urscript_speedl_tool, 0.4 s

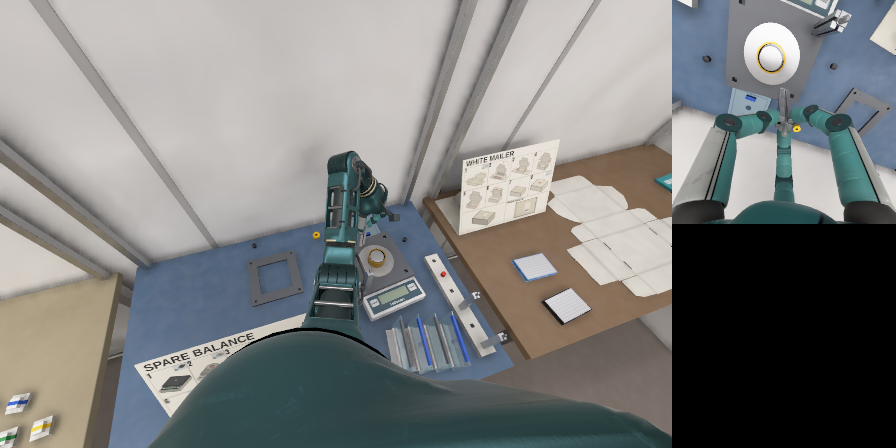R 85 638 465, -2 100 -1, -98 -2 -18, 15, tips 0 -14 151, 15 9 152, -14 8 151. Base. Camera 875, 0 81 59, 100 0 0

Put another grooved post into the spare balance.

speedl(in_tool([-0.066, 0.097, 0.101, -0.02, 0.01, -0.05]), a=5)
rq_move(254)
set_thumb([0.000, 0.000, 0.000])
set_index([0.000, 0.000, 0.000])
set_middle([0.003, 0.000, 0.000])
set_base([0.000, 0.000, 0.000])
